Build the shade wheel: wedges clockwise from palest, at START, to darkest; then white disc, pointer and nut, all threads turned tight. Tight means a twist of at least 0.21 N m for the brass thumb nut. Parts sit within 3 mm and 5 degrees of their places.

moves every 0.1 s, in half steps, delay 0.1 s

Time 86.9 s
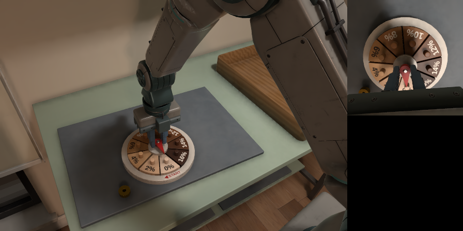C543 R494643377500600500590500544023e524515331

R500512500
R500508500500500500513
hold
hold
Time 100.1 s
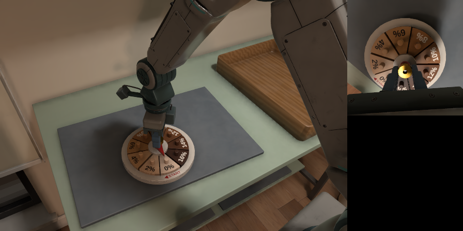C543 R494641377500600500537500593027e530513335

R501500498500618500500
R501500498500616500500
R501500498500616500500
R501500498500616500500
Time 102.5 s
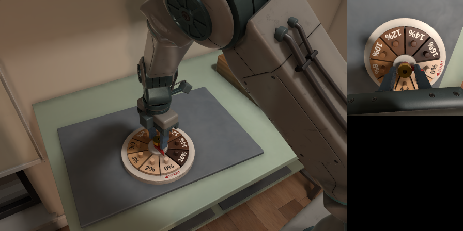C543 R494641377500600500581500441038e516517322

R502498501500384500500
R500500500498384499500
R498500499498384499500
R500500500500384500500
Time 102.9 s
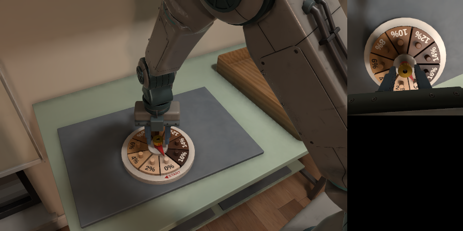C543 R494641377500600500597500524038e523514329

R500500500500384500500
R500500500500384500500
R500500500500384500500
R502500501500384500500e527498524
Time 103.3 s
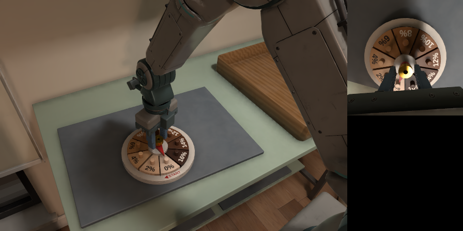C543 R494641377500600500544500590038e530513335

R502500501500384500500
R500500500498384499500
R500500500498384499500
R500500500500384500500
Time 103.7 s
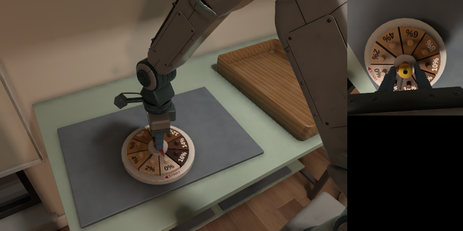C543 R494641377500600500460500591038e536514341

R500500500500384500500
R500500500500386500500
R502500501500402500500
R502500499500422500500
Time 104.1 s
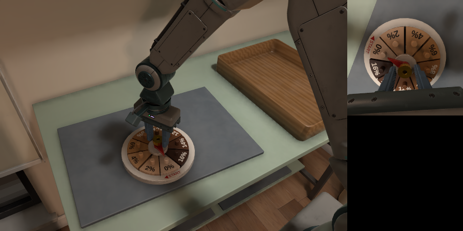C543 R494641377500600500406500533038e543515347

R500500500500448500500
R500500500500472500462
hold
hold
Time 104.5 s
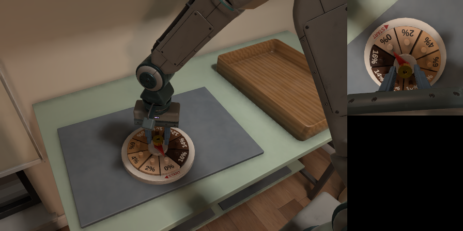C543 R494641377500600500400500507027e545515349

R500500500
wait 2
R500500500500548500500
R500500500500596500500
R500500500500616500500
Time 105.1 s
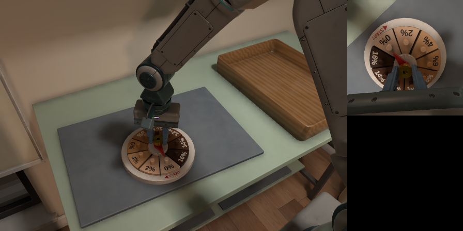C543 R494641377500600500405500531027e542515347

R500500500500616500500
R500500500500616500500e464492466
R500500500502616501500
R501500498502616501500
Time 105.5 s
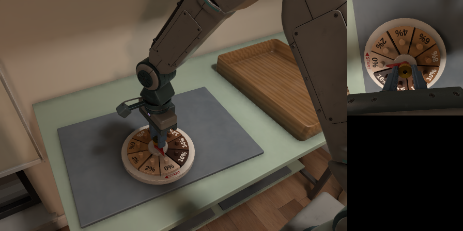C543 R494641377500600500463500593027e535513340

R501500498500616500500
R501500498500616500500
R501500498500616500500
R501500498500618500500
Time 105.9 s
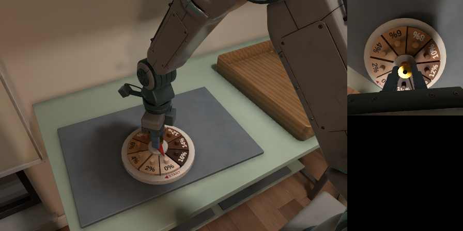C543 R494641377500600500547500588027e528513334

R501500498500618500500
R501500498500616500500
R501500498500616500500
R501500498500616500500
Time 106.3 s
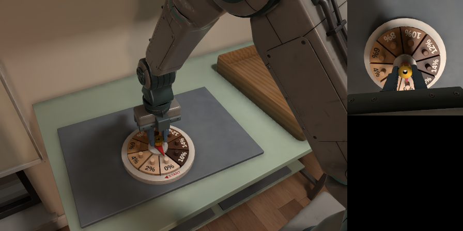C543 R494641377500600500598500520027e522515327

R499500498500616500500
R499500498500616500500
R499500498500616500500
R499500498500616500500e464518466
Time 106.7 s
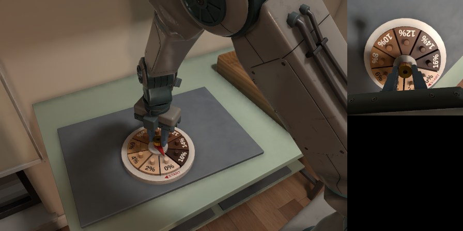C543 R494641377500600500578500438027e515517321

R499500498500614500500
R499498498500598500500
R499498498500578500500
R499498498500552500500
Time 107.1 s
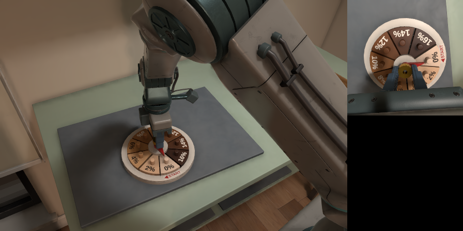C543 R494641377500600500512500401027e508521315

R499498498500528500511
hold
R500500500500494500500
R502502501500450500500
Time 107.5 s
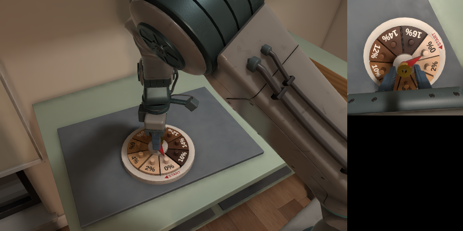C543 R494641377500600500493500400038e508522314

R504502501500404500500
R503500503500384500500
R501500502500382500500
R500498500500380500500e530484527
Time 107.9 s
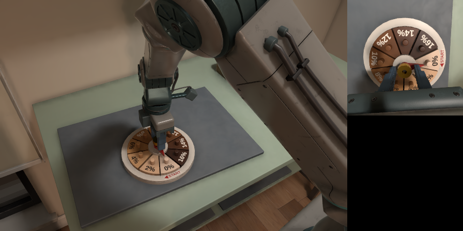C543 R494641377500600500558500419038e514518321

R500498500500380500500
R500500500500380500500
R500500500500380500500
R500500500498380499500
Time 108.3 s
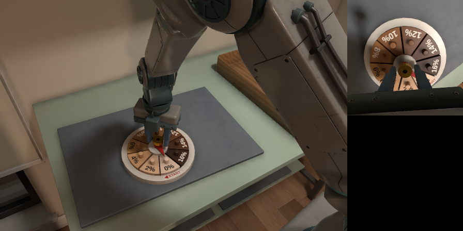C543 R494641377500600500600500495038e521515327

R500500500498382499500
R500500500500382500500
R500500500500380500500
R500500500500380500500
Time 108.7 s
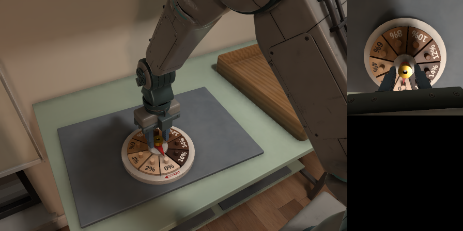C543 R494641377500600500566500575038e528513334

R500500500500380500500
R500500500500382500500
R500500500500384500500
R500500500500400500500
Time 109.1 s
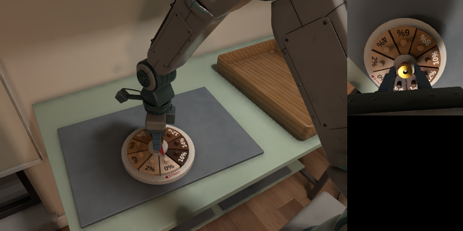C543 R494641377500600500483500599038e535513340

R500500500500420500500
R501500498500448500500e509502506
R500500500500474500462
R500498500500490500500
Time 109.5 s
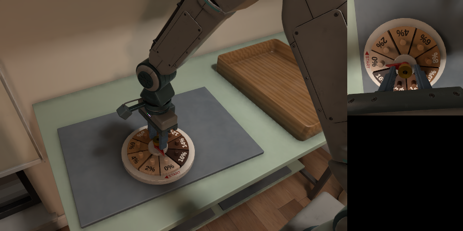C543 R494641377500600500436500577038e538514343

hold
hold
hold
hold
R502500501500550500500
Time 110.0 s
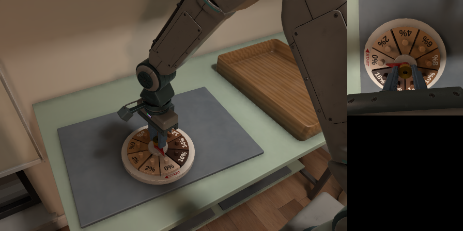C543 R494641377500600500434500575027e538514343

R502500501500600500500
R502500501500620500500
R502500501500622500500
R502500499500620500500
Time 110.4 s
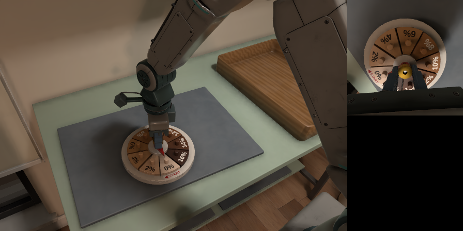C543 R494641377500600500509500600027e532513337

R502498499500620500500
R502498499500620500500
R502498499500620500500
R501498496500620500500
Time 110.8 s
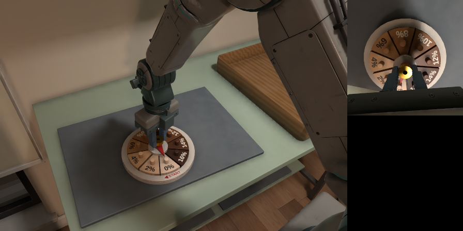C543 R494641377500600500584500555027e525514331

R501498496500620500500
R501498496500620500500
R499498496500620500500e462512465
R499498496500620500500
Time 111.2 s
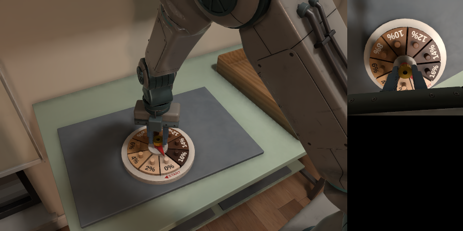C543 R494641377500600500595500469027e518516324

R499498496500620500500
R499498496500620500500
R497498497500616500500
R497498497500600500500
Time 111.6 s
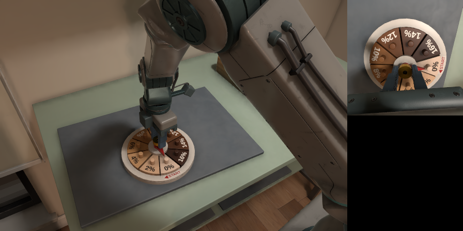C543 R495641377500600500535500407027e511520318

R497498497500580500500
R497498497500552500500
R497498497500528500511
hold
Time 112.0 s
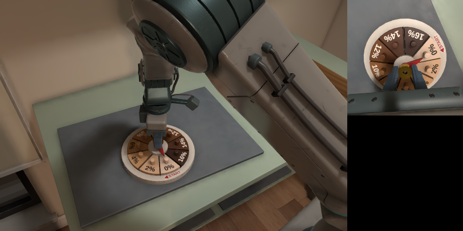C543 R495641377500600500493500400028e507522315

hold
R500500500
R501500502500492500500
R502502501500450500500e510494509
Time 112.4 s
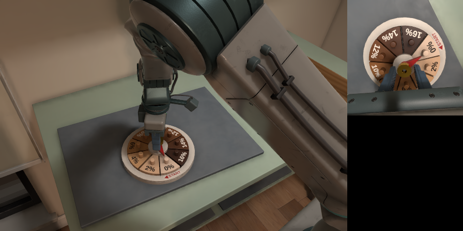C543 R494641377500600500495500400038e507522315

R502500501500406500500
R502500501500384500500
R502500501500380500500
R500500500500380500500
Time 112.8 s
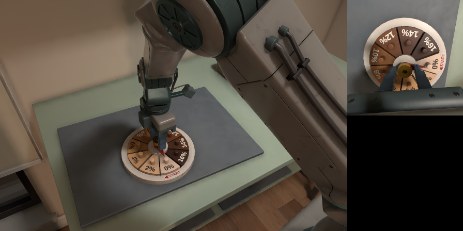C543 R494641377500600500567500426038e514518320

R500498500498382499500
R500498500498382499500
R500500500500380500500
R500500500499380502500
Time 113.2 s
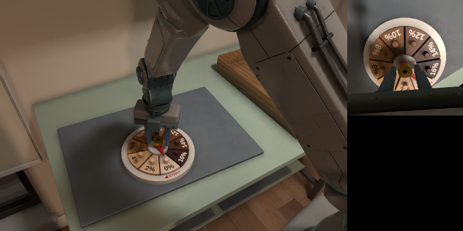C543 R494641377500600500600500506038e521515327

R500500500498380499500
R500500500500380500500
R498500499500380500500
R500498500500382500500e526498526
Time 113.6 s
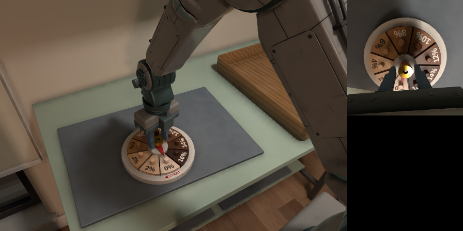C543 R494641377500600500557500582038e528514334

R502500501500382500500
R500500500500380500500
R500500500498384499500
R500500500498400499500
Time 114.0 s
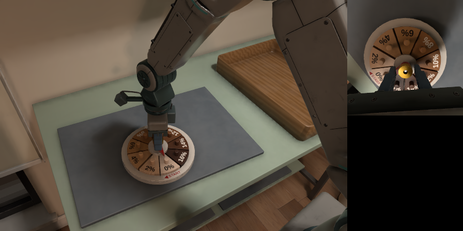C543 R494641377500600500472500596038e535514340

R500500500500420500500
R500500500502448501500
R500500500500474500462
R500500500500490500500
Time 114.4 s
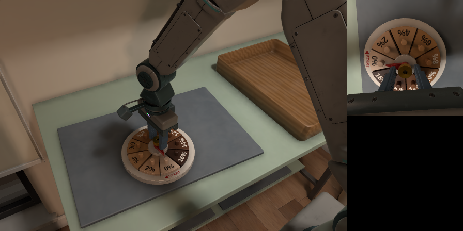C543 R494641377500600500435500576035e538514343

hold
hold
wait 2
R500500500500550500500
R500500500500600500500
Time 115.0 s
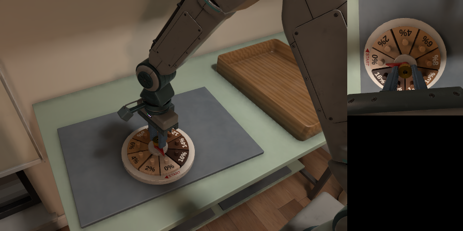C543 R494641377500600500438500578027e537514342

R500500500500620500500
R500500500500620500500
R501500498500620500500
R501500498500620500500e464502466
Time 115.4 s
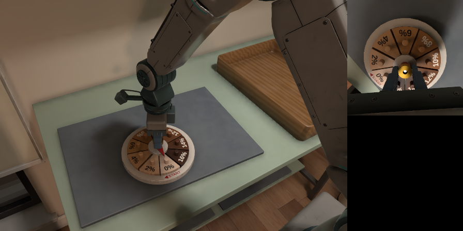C543 R494641377500600500521500598027e531514336

R501500498500618500500
R501500498500618500500
R501500498500620500500
R501500498500620500500
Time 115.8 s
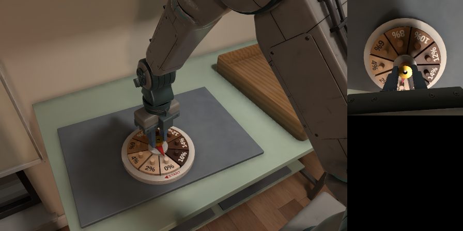C543 R494641377500600500589500545027e523515329

R501500498500620500500
R499500498500620500500
R499500498501618498500
R499500498500618500500
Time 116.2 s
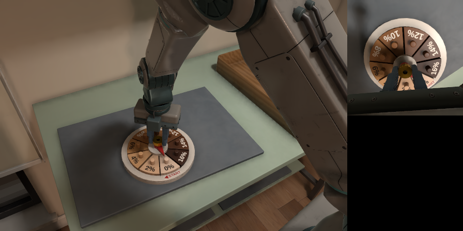C543 R494641377500600500591500458027e516517323

R499500498500620500500
R499500498500616500500e462522463
R499500498500600500500
R499500498500580500500
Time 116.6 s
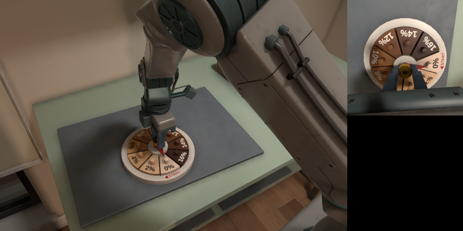C543 R494641377500600500527500404027e509521316

R499500498500552500500
R499500498500526500511
R499500498500510500500
R500500500
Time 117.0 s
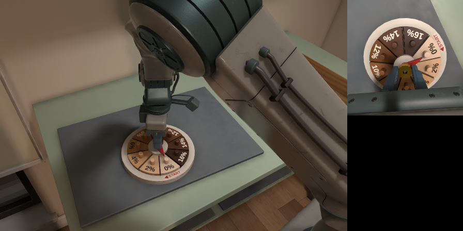C543 R494641377500600500493500400038e507523314

hold
R501500502500492500500
R502500501500450500500
R502500501500406500500
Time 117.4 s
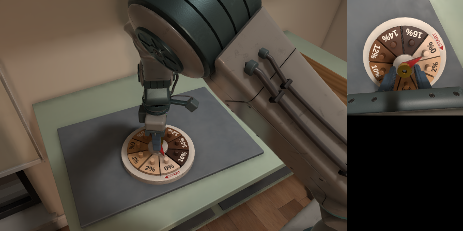C543 R494641377500600500499500400038e508522315

R502500501500384500500
R500500500500380500500
R500498500500380500500
R500498500500380500500
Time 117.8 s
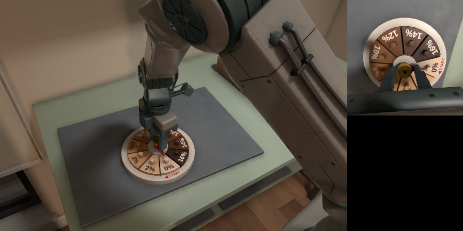C543 R494642377500600500575500434038e516517322

R500500500500380500500
R500500500500382500500
R500500500500382500500
R500500500498380499500
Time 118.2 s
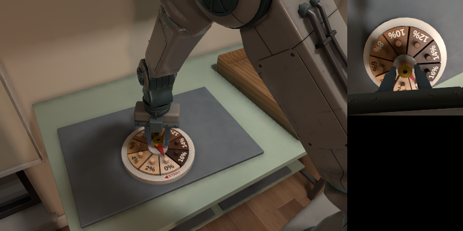C543 R494641377500600500599500517038e523515329

R500500500498380499500e526494527
R500498500500380500500
R500500500500380500500
R500500500500382500500
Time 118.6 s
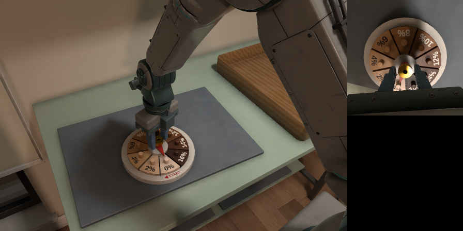C543 R494641377500600500548500588038e529514335

R500500500500382500500
R500500500500384500500
R502500501500400500500
R502500501500420500500
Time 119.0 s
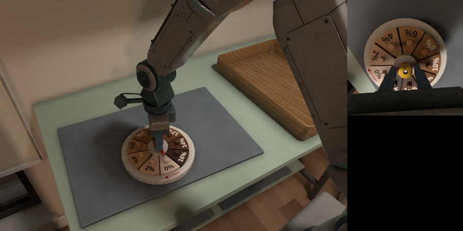C543 R494641377500600500464500593038e536514341

R500500500500448500500
R500500500500474500462
R500500500500490500500
hold
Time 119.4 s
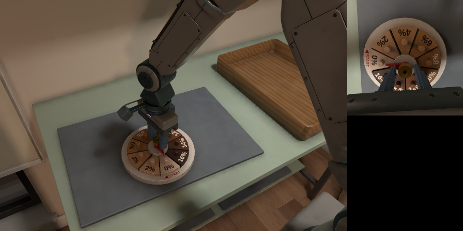C543 R494641377500600500435500576027e538514343

hold
hold
hold
R500500500500544500500
R501500498500586500500
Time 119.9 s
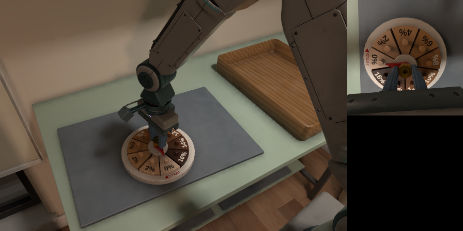C543 R494641377500600500444500583027e537514342

R501500498500600500500
R501500498500602500500
R500500500500602500500
R500500500500602500500
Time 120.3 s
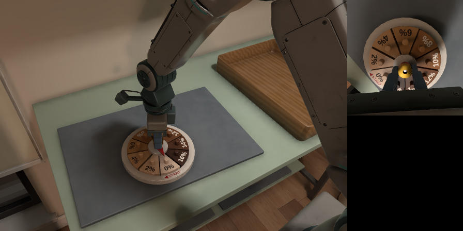C543 R494641377500600500517500599027e531514337

R500500500500602500500
R500500500500602500500e467504469
R501500498500602500500
R501500498500602500500
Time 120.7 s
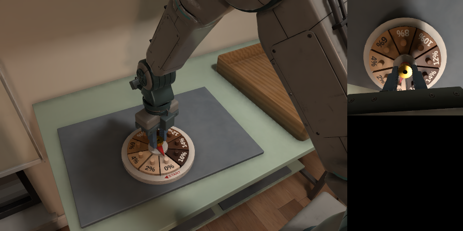C543 R494642377500600500581500559027e525514331

R501500498500602500500
R500500500500602500500
R501500498500602500500
R501500498500600500500
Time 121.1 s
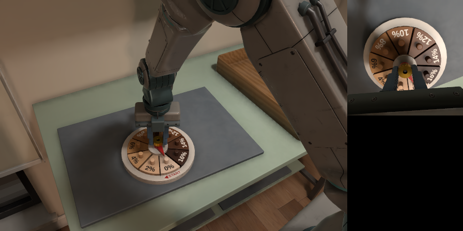C543 R494642377500600500599500487027e519516326

R499500498500592500500
R499500498501582498500
R499500498501570498500
R499500498500558500500
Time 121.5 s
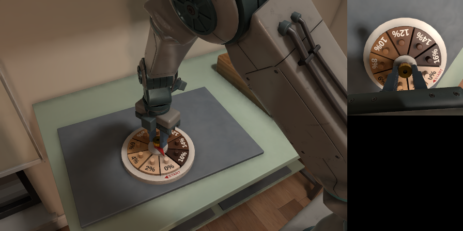C543 R494642377500600500573500431027e514518321

R499500498500544500500
R499500498500534500500
R499500498500528500500
R499500498500522500500
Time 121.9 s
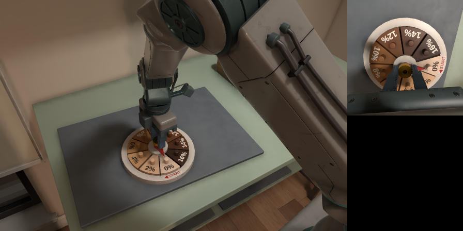C543 R494642377500600500551500414027e512519319

hold
hold
R500500500
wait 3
R500500500500500500511
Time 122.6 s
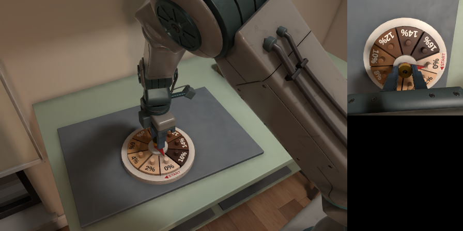C543 R494642377500600500547500412027e511520318

hold
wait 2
R500498500
R501480498
R501456498500500500512
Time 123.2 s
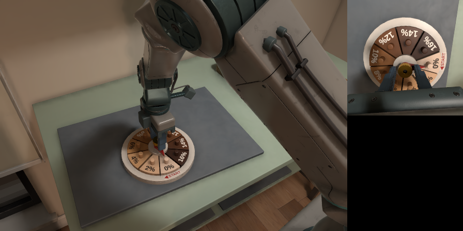C543 R494641377500600500547500412038e512519318

R503428497
R503408495500500500522
R508402492
R511406488500500500509
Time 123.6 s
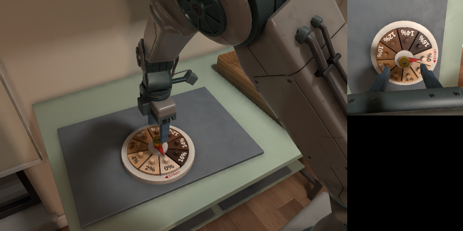C543 R495625376500600500547500411070e520509311

R514424487
R514444487
R509468490
hold
